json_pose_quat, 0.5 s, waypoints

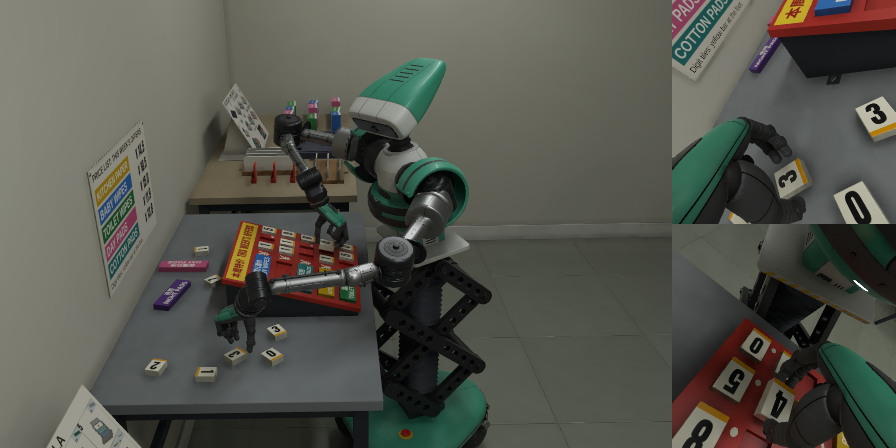R 263 -73 89, 25 -8 -97, -91 33 -26, 41, tips 15 18 124, 24 74 125, 7 74 126, -10 43 56, -22 42 51. L 626 309 51, -1 0 -100, -42 91 0, 47, tips 15 -16 124, 24 -77 125, 6 -78 125, -10 -40 66, -21 -39 59. Base. Camera 865 1667 967, -31 -86 -41, -94 35 -2
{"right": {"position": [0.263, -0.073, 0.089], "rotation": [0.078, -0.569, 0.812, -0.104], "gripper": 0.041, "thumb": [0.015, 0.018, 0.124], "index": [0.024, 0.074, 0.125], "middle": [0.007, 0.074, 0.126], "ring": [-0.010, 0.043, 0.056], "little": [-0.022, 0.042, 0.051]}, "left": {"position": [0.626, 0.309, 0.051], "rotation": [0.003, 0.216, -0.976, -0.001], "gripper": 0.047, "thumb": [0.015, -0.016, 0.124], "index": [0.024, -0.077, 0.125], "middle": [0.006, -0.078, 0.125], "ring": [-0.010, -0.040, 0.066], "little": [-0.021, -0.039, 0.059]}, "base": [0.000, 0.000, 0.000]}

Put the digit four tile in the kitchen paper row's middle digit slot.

{"right": {"position": [0.263, -0.071, 0.081], "rotation": [0.081, -0.567, 0.814, -0.102], "gripper": 0.026, "thumb": [0.016, 0.030, 0.122], "index": [0.023, 0.068, 0.124], "middle": [0.006, 0.068, 0.124], "little": [-0.021, 0.041, 0.052]}, "left": {"gripper": 0.046, "middle": [0.006, -0.079, 0.125]}}
